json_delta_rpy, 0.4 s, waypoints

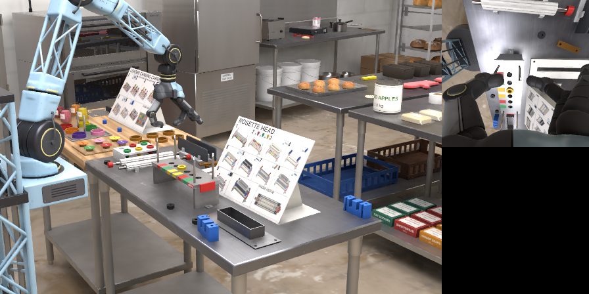R 626 128 219, -3 -1 -100, 100 -9 -3, 42, tips 0 -34 158, 30 125 157, 0 31 160, -30 124 158. Base. Camera -588 -1901 841, 56 78 -29, 81 -59 0

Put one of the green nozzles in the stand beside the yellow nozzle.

{"arm": {"position": {"x": 33.2, "y": 144.6, "z": -30.9}, "rotation": {"roll": 0.7, "pitch": -0.9, "yaw": -18.7}, "thumb": {"thumb_x": 0.0, "thumb_y": -0.2, "thumb_z": 0.1}, "index": {"index_x": 0.0, "index_y": 0.1, "index_z": -0.1}, "middle": {"middle_x": 0.0, "middle_y": 0.1, "middle_z": -0.1}, "ring": {"ring_x": 0.0, "ring_y": 1.2, "ring_z": -1.3}}, "base": {"forward": -0.1, "left": 0.0, "turn_left": 0.0}}
